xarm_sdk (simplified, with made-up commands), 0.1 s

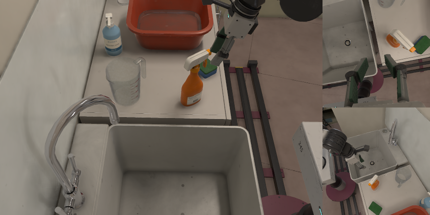R 441 -269 1156, 30 -2 -95, -6 -100 0, 40. Camera 584 373 1734, 1 -62 -79, -100 -1 0
arm.set_servo_cartesian([441.2, -268.6, 1155.9, 179.9, -17.6, -3.4])
arm.set_gripper_position(268)

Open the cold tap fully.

arm.set_servo_cartesian([493.5, -222.8, 1154.9, 181.1, -29.1, -5.3])
